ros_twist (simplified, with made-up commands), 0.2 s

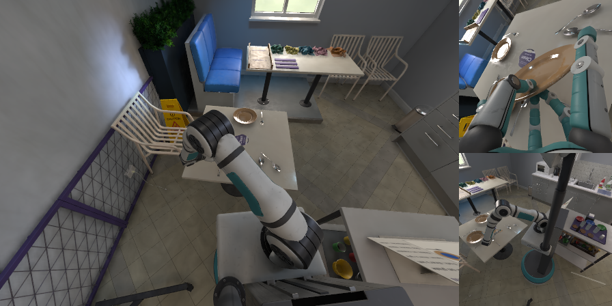R 596 190 175, 54 -65 -54, -34 42 -84, 4, tips 0 -11 144, 99 -32 141, 5 8 142, -7 7 142, -100 -33 140. Base. Head -5 54. Camera 16 183 947, 58 -5 -81, -9 -100 0

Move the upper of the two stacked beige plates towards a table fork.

twist: {linear: {x: -0.099, y: -0.213, z: -0.003}, angular: {x: -0.01, y: 0.02, z: -0.59}}
gripper: {position: 0.000}
thumb: {thumb_x: 0.000, thumb_y: 0.000, thumb_z: 0.000}
index: {index_x: 0.000, index_y: 0.000, index_z: 0.000}
middle: {middle_x: 0.000, middle_y: 0.000, middle_z: 0.000}
ring: {ring_x: 0.000, ring_y: 0.000, ring_z: 0.000}
little: {little_x: 0.000, little_y: 0.000, little_z: 0.000}
cmd_vel: {linear: {x: 0.000, y: 0.000}, angular: {z: 0.00}}
head: {pan: 0.00, tilt: 0.00}
